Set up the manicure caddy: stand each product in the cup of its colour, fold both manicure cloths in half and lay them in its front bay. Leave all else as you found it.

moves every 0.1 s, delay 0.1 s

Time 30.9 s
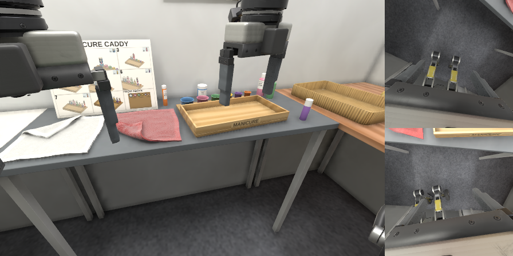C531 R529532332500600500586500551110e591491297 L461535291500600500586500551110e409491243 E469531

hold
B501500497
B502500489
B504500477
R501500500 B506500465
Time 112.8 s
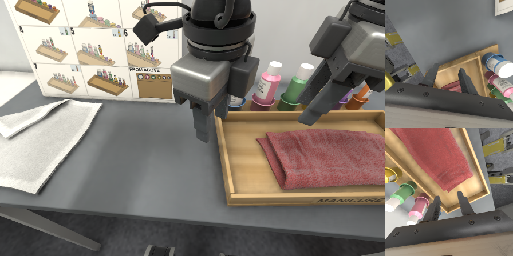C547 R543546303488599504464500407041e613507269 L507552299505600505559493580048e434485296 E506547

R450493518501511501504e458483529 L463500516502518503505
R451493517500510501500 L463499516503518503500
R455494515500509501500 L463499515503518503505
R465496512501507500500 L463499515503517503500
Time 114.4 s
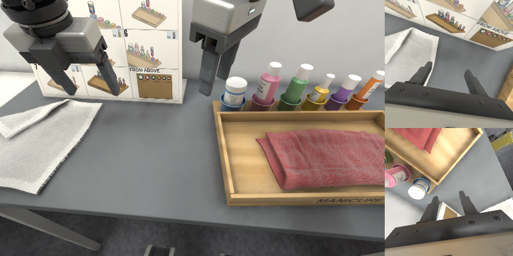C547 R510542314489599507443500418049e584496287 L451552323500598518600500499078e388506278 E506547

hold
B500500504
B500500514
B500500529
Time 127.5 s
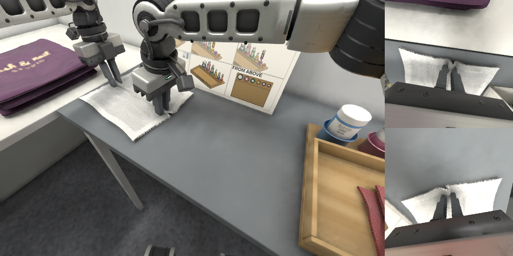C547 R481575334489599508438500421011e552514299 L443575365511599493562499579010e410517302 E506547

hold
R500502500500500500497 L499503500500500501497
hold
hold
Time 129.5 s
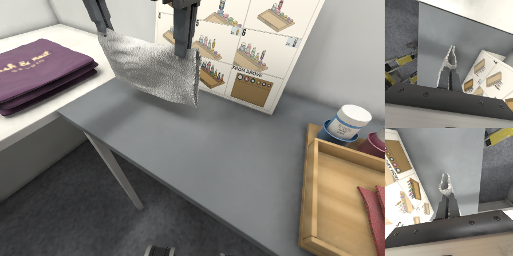C547 R499534325489599507452501412004e569496291 L457534348511599494548500587004e410497294 E506547

R540500478500489500500 L534500461499489499500
R540501479500489499500 L534500461499489500500
R540501479499489499500 L534500461500489500500e504487494
R541500478499489500500 L534500461500489499500e507485494
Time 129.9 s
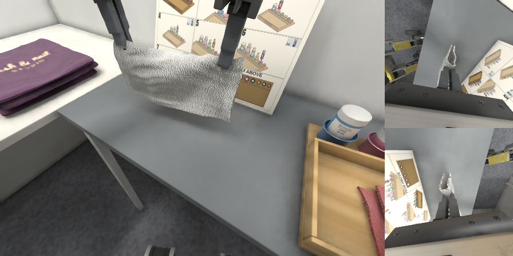C547 R516534315488599505467501406004e588498286 L472534331512599496534500594004e409494291 E506547

R540500478499489500500 L533500462499488499500e510485495
R539500479500489499500 L533500463499489500500
R536500481500490499500 L530500466500490500500
R531500484500492500500 L526500470500491499500
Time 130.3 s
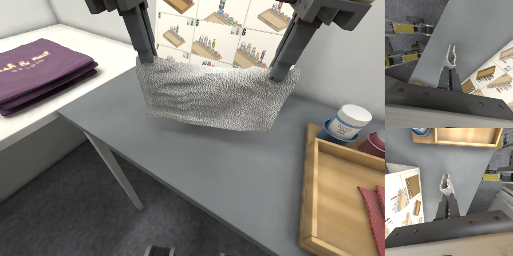C547 R534534306487599503482500402004e604502277 L486534314512599498518500598004e413487289 E506547

R523500488499494500500 L519500478500493499500
R515500492499496499500 L512500485499496500500
R507500496 L506500493499498500500
R502500499500499500500 L502500498500499500500
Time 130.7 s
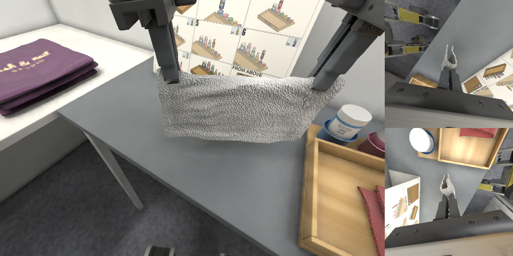C547 R544534300487599501492500400004e612506270 L495534304513599499508500600004e417483288 E506547

hold
hold
hold
hold
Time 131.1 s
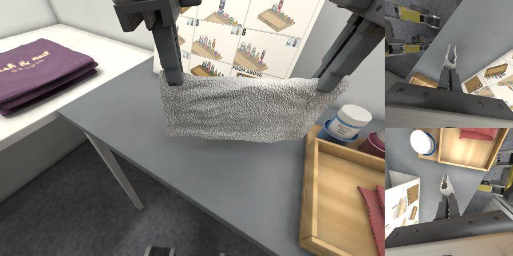C547 R545534300487599501492500400004e612506270 L495534303513599499507500600004e418483288 E506547

B500500498
B500500488
B500500474
R502500500 B500500459
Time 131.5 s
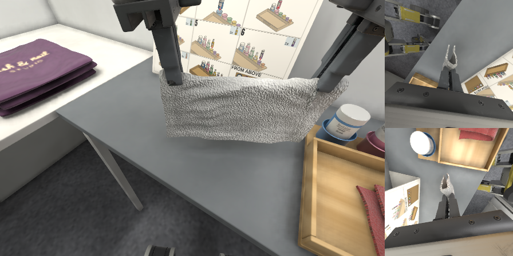C547 R545534300487599501492500400004e612506270 L495534304513599499507500600004e418483288 E506547

B500500447
B500500437
B500500431
L501500500 B500500428
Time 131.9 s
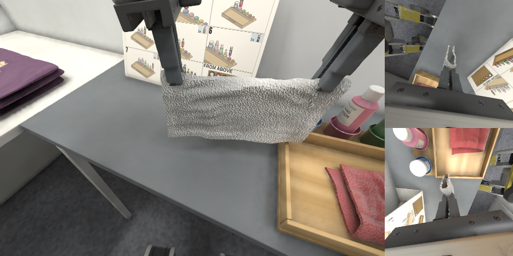C547 R545534300487599501493500400004e612506270 L495534304513599499507500600004e418483288 E506547

B500500429
L500500500 B500500433
R500500499 B500500441
B500500453
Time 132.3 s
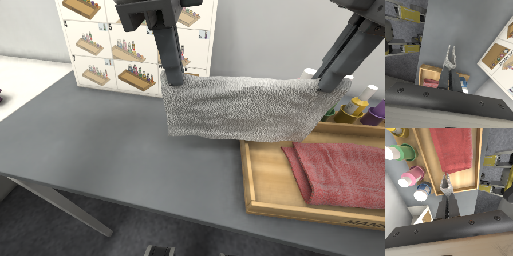C547 R545534300487599501493500400004e612506270 L496534304513599499507500600004e418483288 E506547

L499500500 B500500466
R499500501 B500500481
hold
L499500500
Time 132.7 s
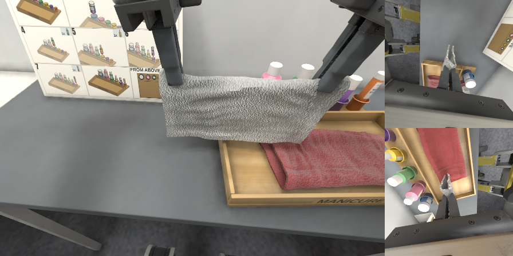C547 R545534300487599501493500400004e612506270 L495534304513599499507500600004e418483288 E506547

hold
hold
hold
hold
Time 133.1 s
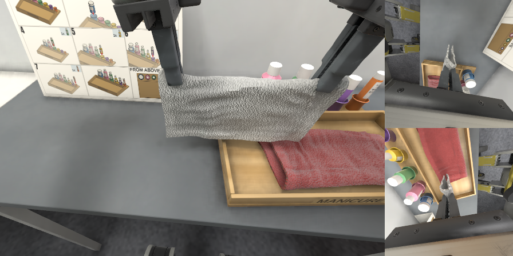C547 R545534300487599501493500400004e612506270 L495534304513599499507500600004e418483288 E506547

hold
R505500502 L505500501
R512500504500499500500 L512500503500499500500
R521500508 L520500506
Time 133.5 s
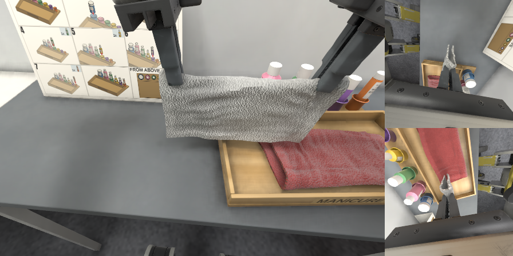C547 R546534300487599501493500400004e613506270 L496534304513599499507500600004e419483288 E506547

R527500511500499500500 L527500508500499500500
R534500513500498500500 L534500509500498500500
R540500515500497499500 L539500510500497500500
R542499516e511501483 L542500511e542497506
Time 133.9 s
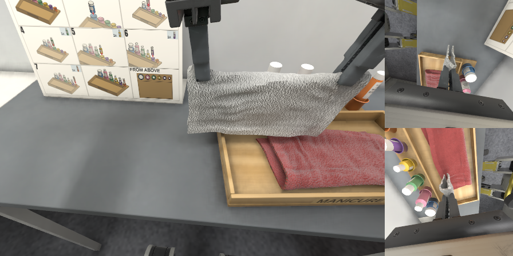C547 R557534305487599500495500400004e617510265 L507534307513599499504500600004e430482292 E506547

R541499516500498500500e508498485 L541500512501498499500
R537499514501498500500e506502490 L536499510501498499500
R531500511501498499500e504501493 L531500508500498500500
R522500508500498499500e502497494 L522500506
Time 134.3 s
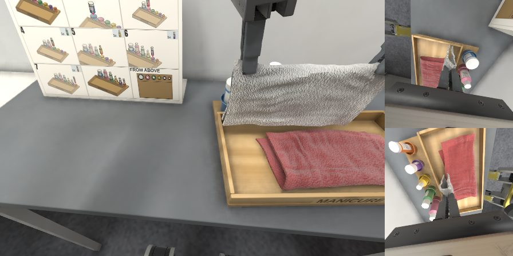C547 R574534311487599500499500400004e620511260 L524534311513599500501500600004e447481294 E506547

R515500506e501496495 L514500504500499500500
R507500503 L507500502
hold
hold
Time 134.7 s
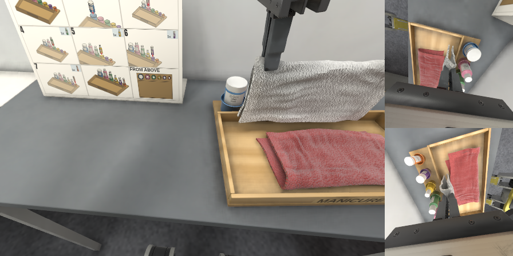C547 R581534314487599500501500400004e621510258 L532534313513599500499500600004e455482294 E506547

hold
hold
hold
hold
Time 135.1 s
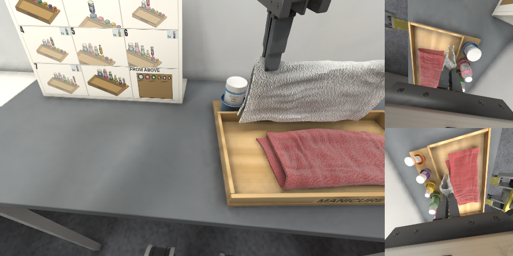C547 R581534314487599500501500400004e621510258 L532534313513599500499500600004e455482294 E506547

hold
R500508499 L500507499
R500516497 L500515497
R501521493 L500522493
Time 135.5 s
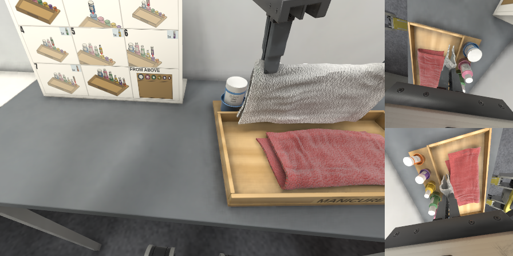C547 R581536313488599500501500400004e621511257 L532536313513599500499500600004e455483294 E506547

R501522488 L500523488
R500519481 L500519481
R500515476 L500515476
R501514474 L500514474
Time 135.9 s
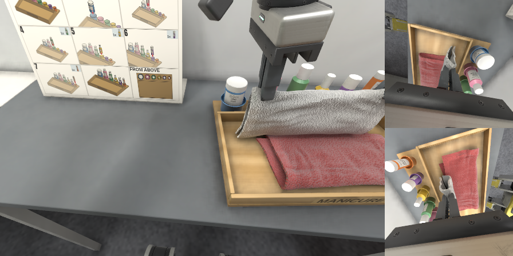C547 R581544307488599500501500400004e625515252 L532545306513599500499500600004e454484295 E506547

R501516476 L501516476
R500519478 L501519478
R500521480 L500521480
R500523482 L500522481e505498498
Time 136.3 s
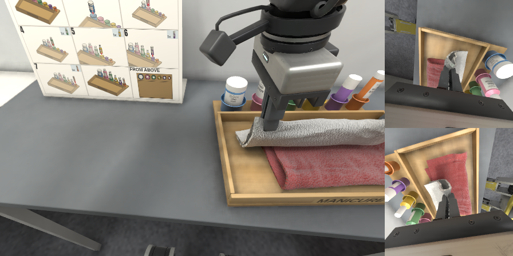C547 R581552297488599500501500400004e628520243 L532552296513599500499500600004e454483295 E506547

R501523483 L500523482
R501522483 L500523483
R500521483 L500521484
R500517486 L500517487
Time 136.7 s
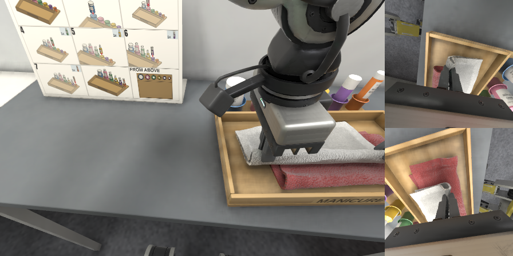C547 R581562289487599500501500400004e630525235 L532562289513599500499500600004e457483294 E506547

R500512490 L500512491
R500506495 L500506495
L500502498
hold
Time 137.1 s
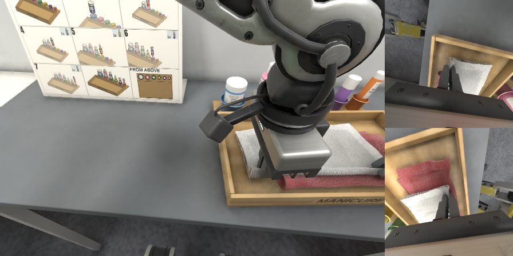C547 R581566286487599500501500400004e631527230 L532566285513599500499500600004e459483294 E506547

hold
R500499499500500500510 L500499499500500500510
R500499498500500500517 L500498498500500500517
R500498498 L500497498
R500498498 L500498498
